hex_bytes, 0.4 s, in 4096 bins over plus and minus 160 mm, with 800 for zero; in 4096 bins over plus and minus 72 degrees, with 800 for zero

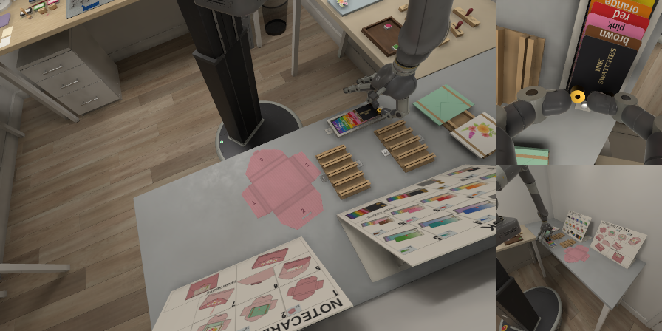R 345 674 488, 1 100 0, -55 0 84, 15, tips 0 -20 158, 30 125 157, 0 18 160, -30 125 157. Base. Camera 1516, -14 90 41, 99 16 0

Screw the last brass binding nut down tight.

7F87F280180180080FF1C80083E7FF8008008008007C6802800800800800800800
